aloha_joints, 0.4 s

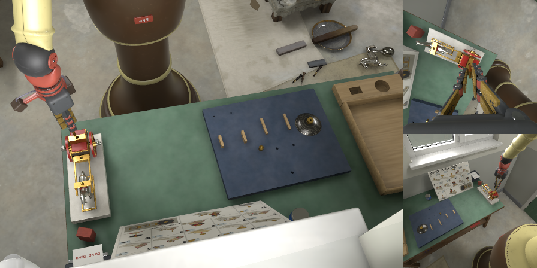R joints 27 27 41 79 0 34 -141, 556 -270 202, -1 0 -100, -91 -40 1, 10. Torso joints 405. Camera 1151 -96 1126, -46 16 -88, 26 97 4
[0.474, 0.466, 0.712, 1.377, -0.004, 0.587, -2.457, 0.08, 0.405]

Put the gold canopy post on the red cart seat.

[0.471, 0.465, 0.712, 1.378, -0.004, 0.586, -2.454, 0.00, 0.405]
